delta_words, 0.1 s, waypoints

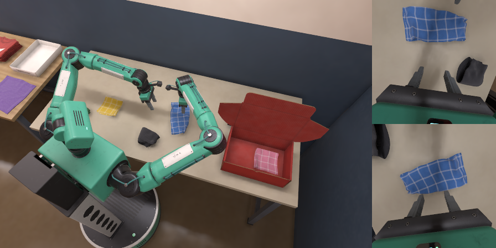R -3 1085 815, -1 100 0, 11 1 99, 53. L -186 1084 837, 25 97 -9, -16 -5 -99, 54. Base. Camera 2019, 1 84 54, 100 -1 0

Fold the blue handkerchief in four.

R left 18 down 19 away 36 ccw 3 close 3 L left 34 down 12 away 33 tipnear 1 tipright 3 close 4 B500500500
